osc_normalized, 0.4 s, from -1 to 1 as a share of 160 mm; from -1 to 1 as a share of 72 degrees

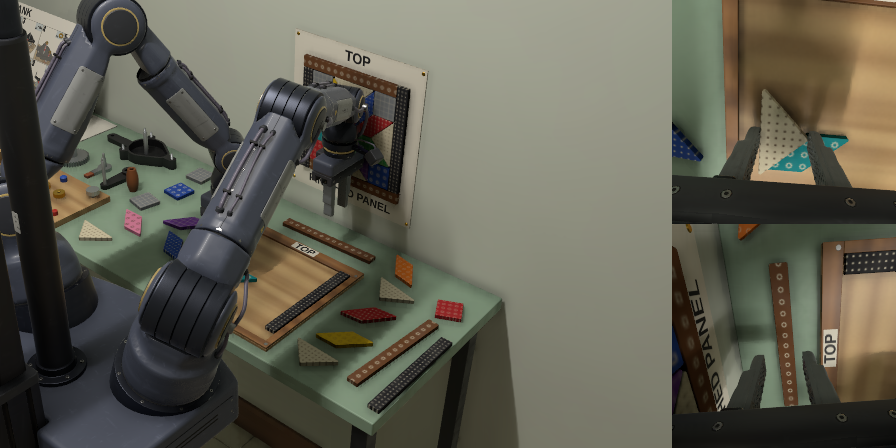R 618 -44 96, 0 0 -100, -100 -2 0, 36. L 413 53 39, 0 0 -100, 0 -100 0, 47. Camera -584 -902 991, 69 49 -54, 61 -79 5

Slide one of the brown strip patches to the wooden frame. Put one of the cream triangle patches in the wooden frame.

[-0.010, 0.071, -0.308, 0.000, 0.000, 0.000, 0.34, -0.003, 0.003, -0.041, 0.000, 0.000, 0.000, 0.23]
